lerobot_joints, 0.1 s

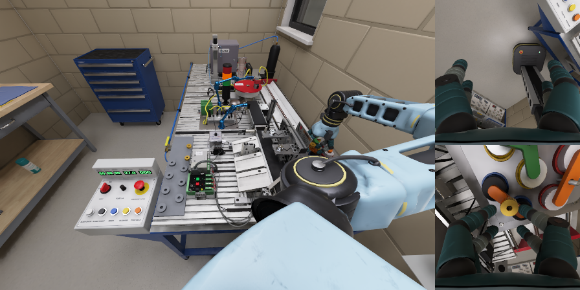R joints 70 135 -92 97 -78 72 -67, 111 -659 110, -1 0 -100, -89 -45 1, 30, tips 19 -23 131, 19 23 131, -19 23 131, -19 -23 131. L joints 115 72 -86 116 -70 111 -43, 378 300 304, 0 0 -100, 0 -100 0, 112, tips 19 66 131, 19 -66 131, -19 -66 131, -19 66 131. Torso joints 749. Base. Head -46 46. Camera 107 -59 571, 49 -50 -72, -72 -70 0
{"right_j1.pos": 69.6, "right_j2.pos": 135.2, "right_j3.pos": -91.9, "right_j4.pos": 97.3, "right_j5.pos": -77.6, "right_j6.pos": 72.4, "right_j7.pos": -66.6, "right_grip.pos": 27, "right_thumb_x.pos": 18.5, "right_thumb_y.pos": -23.2, "right_thumb_z.pos": 131.2, "right_index_x.pos": 18.6, "right_index_y.pos": 23.4, "right_index_z.pos": 131.1, "right_middle_x.pos": -18.6, "right_middle_y.pos": 23.0, "right_middle_z.pos": 131.0, "right_ring_x.pos": -18.6, "right_ring_y.pos": -22.9, "right_ring_z.pos": 130.8, "left_j1.pos": 114.8, "left_j2.pos": 72.4, "left_j3.pos": -86.0, "left_j4.pos": 115.7, "left_j5.pos": -70.1, "left_j6.pos": 111.3, "left_j7.pos": -42.6, "left_grip.pos": 100, "left_thumb_x.pos": 18.6, "left_thumb_y.pos": 66.1, "left_thumb_z.pos": 131.0, "left_index_x.pos": 18.6, "left_index_y.pos": -66.1, "left_index_z.pos": 131.0, "left_middle_x.pos": -18.6, "left_middle_y.pos": -66.1, "left_middle_z.pos": 131.0, "left_ring_x.pos": -18.6, "left_ring_y.pos": 66.1, "left_ring_z.pos": 131.0, "t1.pos": 749.4, "forward.pos": 0.0, "left.pos": 0.0, "turn_left.pos": 0.0, "pan.pos": -45.8, "tilt.pos": 45.8}

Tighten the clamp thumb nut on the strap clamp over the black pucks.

{"right_j1.pos": 73.1, "right_j2.pos": 135.2, "right_j3.pos": -92.9, "right_j4.pos": 94.6, "right_j5.pos": -79.0, "right_j6.pos": 74.4, "right_j7.pos": -106.4, "right_grip.pos": 27, "right_thumb_x.pos": 18.5, "right_thumb_y.pos": -23.0, "right_thumb_z.pos": 131.1, "right_index_x.pos": 18.6, "right_index_y.pos": 23.7, "right_index_z.pos": 131.0, "right_middle_x.pos": -18.6, "right_middle_y.pos": 23.2, "right_middle_z.pos": 131.2, "right_ring_x.pos": -18.6, "right_ring_y.pos": -23.2, "right_ring_z.pos": 130.9, "left_j1.pos": 114.9, "left_j2.pos": 72.4, "left_j3.pos": -85.9, "left_j4.pos": 115.8, "left_j5.pos": -70.1, "left_j6.pos": 111.3, "left_j7.pos": -42.6, "left_grip.pos": 100, "left_thumb_x.pos": 18.6, "left_thumb_y.pos": 66.1, "left_thumb_z.pos": 131.0, "left_index_x.pos": 18.6, "left_index_y.pos": -66.1, "left_index_z.pos": 131.0, "left_middle_x.pos": -18.6, "left_middle_y.pos": -66.1, "left_middle_z.pos": 131.0, "left_ring_x.pos": -18.6, "left_ring_y.pos": 66.2, "left_ring_z.pos": 131.0, "t1.pos": 749.5, "forward.pos": 0.0, "left.pos": 0.0, "turn_left.pos": 0.0, "pan.pos": -45.8, "tilt.pos": 45.8}
